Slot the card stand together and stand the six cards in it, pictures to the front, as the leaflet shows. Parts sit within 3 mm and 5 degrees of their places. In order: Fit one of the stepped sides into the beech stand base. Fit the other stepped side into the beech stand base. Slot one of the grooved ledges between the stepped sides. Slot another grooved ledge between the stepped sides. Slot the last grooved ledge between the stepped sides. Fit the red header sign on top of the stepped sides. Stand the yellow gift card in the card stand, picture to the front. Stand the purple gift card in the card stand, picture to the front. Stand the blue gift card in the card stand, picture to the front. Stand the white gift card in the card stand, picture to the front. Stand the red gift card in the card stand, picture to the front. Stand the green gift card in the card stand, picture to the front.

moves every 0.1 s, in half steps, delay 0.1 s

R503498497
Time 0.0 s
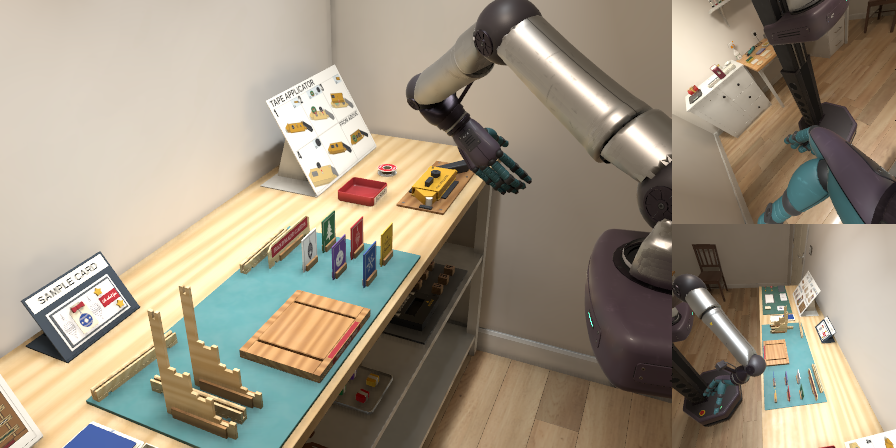C528 R588630558576555534516535408096t515488623i521606624m504606625r487607622l472604602e561550494

Rm500498500
Ri498500500m500481499r500489501l500498501
Ri496500500m500456485r500458494l502476507
R500498497i495500500m502444462r502436467l506446496
Rm502457456r503447447l507438468
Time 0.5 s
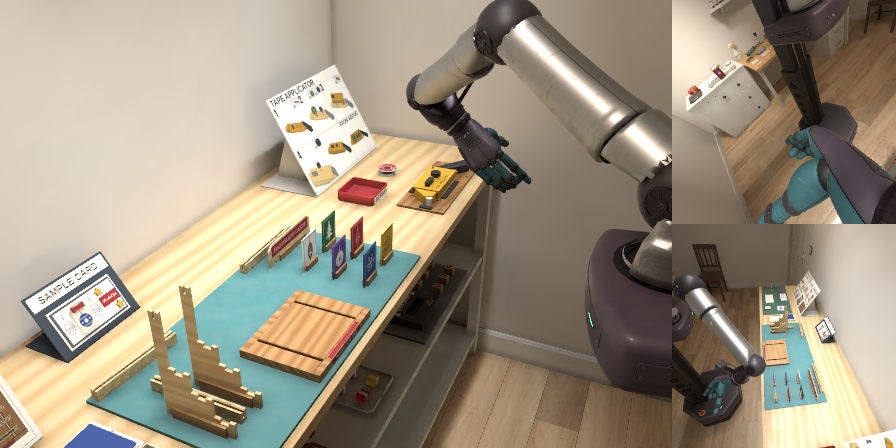C528 R588630558576555534516535408087t515488623i518605624m504574618r487579621l473591608e561550494

Ri498500500m502481467r502475453l504461454
Rr501496475l501488464
Rm500499493l501500483
Rm500500496r500501497l501500495
